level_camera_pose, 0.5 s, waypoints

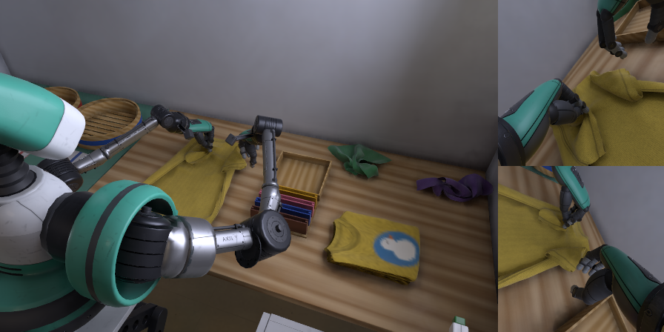R -28 778 949, -1 100 3, -40 -4 92, 34, tips 15 22 124, 21 71 126, 4 71 125, -12 72 122, -27 74 109. L -167 800 1039, 11 99 8, -76 14 -63, 0, tips 12 -53 121, 22 -48 125, 1 -50 127, -13 -47 122, -28 -49 110. Base. Camera 1680, -2 65 76, 100 3 0
R493695487499600503460496592034t500500500i500500500m500500500r500500500l500500500 L458700510511599508424514437000t500500500i500500500m500500500r500500500l500500500 B500500500

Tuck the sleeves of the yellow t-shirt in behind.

Rm500499499r500501500 L461700510513599507416514448000t507475485i497518491m504512493
